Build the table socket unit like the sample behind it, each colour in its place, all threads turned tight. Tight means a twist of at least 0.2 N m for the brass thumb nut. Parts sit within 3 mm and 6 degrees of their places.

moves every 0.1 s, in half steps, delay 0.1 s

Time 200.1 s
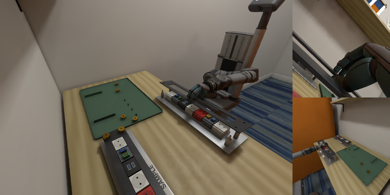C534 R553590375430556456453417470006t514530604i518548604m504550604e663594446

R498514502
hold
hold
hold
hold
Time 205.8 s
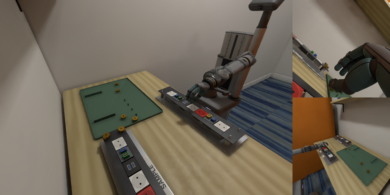C534 R553589376438568461442427464018t513524604i518554605m503554605e656573457

R498432500e490428512
R498434500e491430510
R498440500e496438503
R498440500e498440502
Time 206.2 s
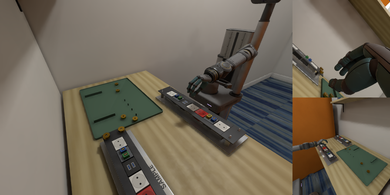C534 R553578376438568461442427464018t513524604i518554605m503554605e654559459

R498442500e500444500
R498444502e502448498
R498446502e504450497
R498452502e509456492
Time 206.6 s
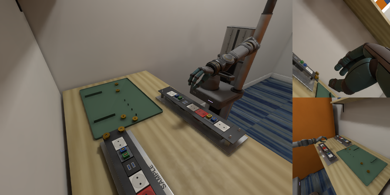C534 R553570376438568461442427464018t513524604i518554605m503554605e654553459

R498464500e513470483
R498478500
hold
hold
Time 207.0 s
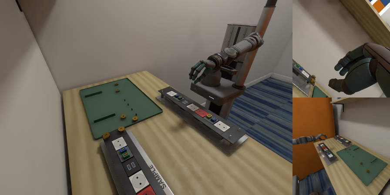C534 R553564376438568461442427464018t513524604i518554605m503554605e656547456

hold
hold
B505502500
B518506500
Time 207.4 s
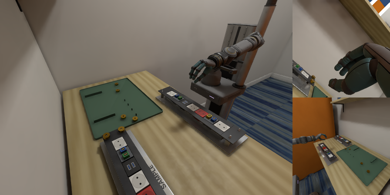C534 R553563376438568461442427464018t513524604i518554605m503554605e656547457

B533510500
B544514500
B551517500
B552517500
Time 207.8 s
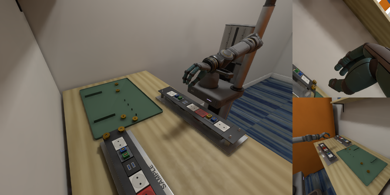C534 R542563365438568461442427464018t513524604i518554605m503554605e647547447

B548515499
B538512499
B525508500
hold
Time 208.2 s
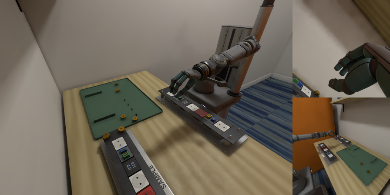C534 R528564349438568461442427464018t513524604i518554605m503554605e633547431

hold
hold
hold
hold
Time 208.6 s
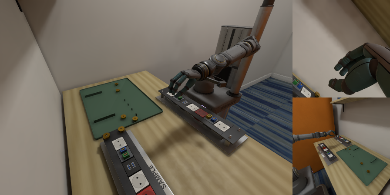C534 R529563349438568461442427464018t513524604i518554605m503554605e631547429

hold
hold
R480504526503500495500t500496500i500503500m500503500
R460512553505500491500t500491500i500509500m500509500
R439518581508502486500
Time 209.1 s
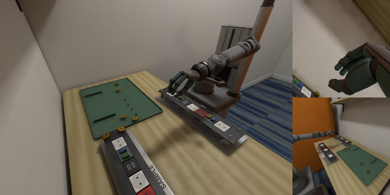C534 R527564351438569462442428463021t512523604i518556605m503556605e631546429

R426522600511502482500e469472518
R418524612513504480500e450454531
R415526618513504480500e438446541
R415528618513504480500e434448542
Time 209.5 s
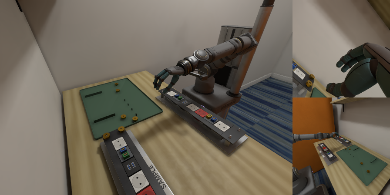C534 R516567366445576467435435460035t512516604i518563605m503563605e627543431

R415530618512506478500e433458534
R413530618512506478500e435472521
R413528618512508478500e436486507
R413528620510510478500e435496497
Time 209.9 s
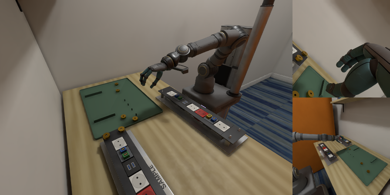C534 R501573387454585474426448458035t512516604i518563605m503563605e614536437

R413528618510512478500e431504489
R413528618510512478500e427508486
R413528618512512478500e418514484
R413528620510514478500e412520485
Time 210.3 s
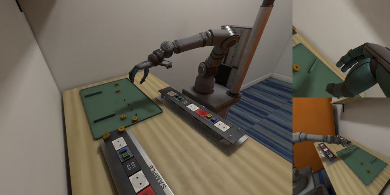C534 R490577403462591481419458460035t512516604i518563605m503563605e606536436

R413528620510516478500e407526488
R413528620510516478500e399532493
R413528618508516478500e394538498
R413528618508518478500e390546507
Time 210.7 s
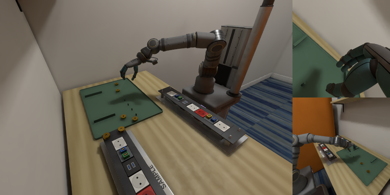C534 R477581422473596489411470465035t512516604i518563605m503563605e592540433

R413528620508520478500e386552520
R413530620508522476500e382558534
R413530620506522477500e381562549
R413534620506522477500e380570567
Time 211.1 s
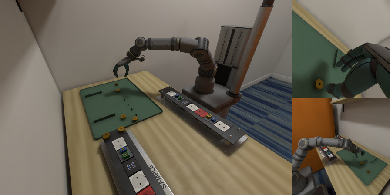C534 R462586443486599496404485474035t512516604i518563605m503563605e569550437

R418540615504522477500
R433554597503522479500
R450560574503520483500
R471548544
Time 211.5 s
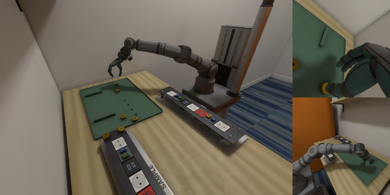C534 R452592458497600499401497485035t512516604i518563605m503563605e555559447

hold
R495510507500502498500
R498502502
hold
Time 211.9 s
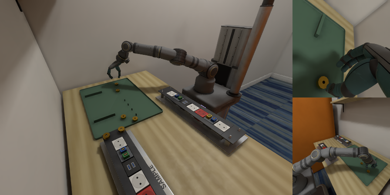C534 R449597462500600500401500489035t512516604i518563605m503563605e550564452

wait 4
R500498500
R498496500
hold
hold
R500500500
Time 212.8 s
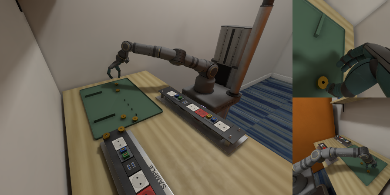C534 R449597462500600500401500488035t512516604i518563605m503563605e550564453

hold
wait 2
R501508504
R503520506
R503532506
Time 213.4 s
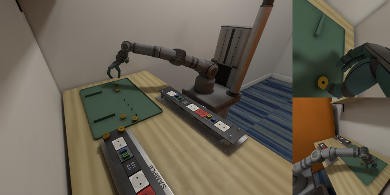C534 R449597462500600500401500489035t512516604i518563605m503563605e550564453

R502542502
R500544502
R500544500
R500538500
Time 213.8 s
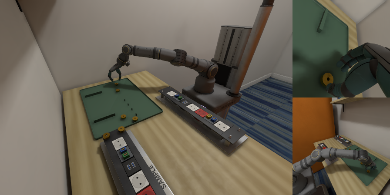C534 R449603463500600500401500489035t512516604i518563605m503563605e551565451

R500534500t500503500i500497500m500497500
R500526502t500505500i500494500m500495500
R500518502m500495500
Rt500504500i500494500m500495500
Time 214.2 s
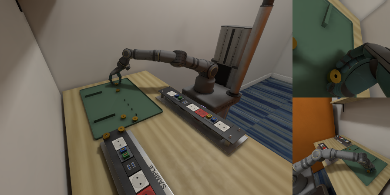C534 R449609463500600500401500489031t513518604i518561606m503561605e551566449

Rt500504500i500494500m500495500
Ri500494500m500495500
Rt500499500i500499500m500495500
Rm500494500
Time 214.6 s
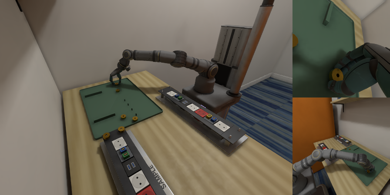C534 R449610463500600500401500489021t512521604i518555606m503555605e551566449

Rt500503499i500496499m500499499
Rt501509498i500493498m501499499
Rt501511498i500493498
Rt501511498m500498499
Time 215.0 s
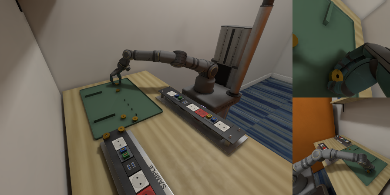C534 R449610463500600500401500489020t513520604i518553605m503553605e551566449

Ri499493498m500497499
R502484500t501510498
R504456497500494500500t501511498e501492508
R519428493500486500500e514476502
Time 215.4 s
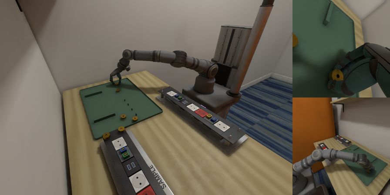C534 R449609463500600500401500488019t513522604i517553605m503553605e551565449

R548412482500474500500i500492498
R580416468500466500500t501511497
R606432457500460500500m500496498
R621456451500458500500t501513496i499491497
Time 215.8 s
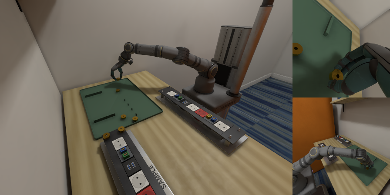C534 R455598460500600500403500478019t513522605i518553606m503553605e555559448

R631476449500458498500i499490497
R637488446500458498500e613420474
R639496446500456498500e614428489
R639500446500456498500
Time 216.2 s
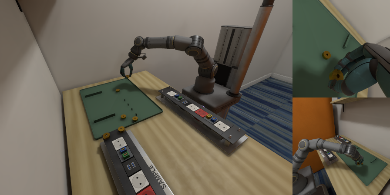C534 R474592452499600500410499457018t513522604i517553606m503553605e571545442

R639502446500456498500
R639504446499456496500e616444535
R639504446501456496500e612454538
R639506446501456496500e608472524
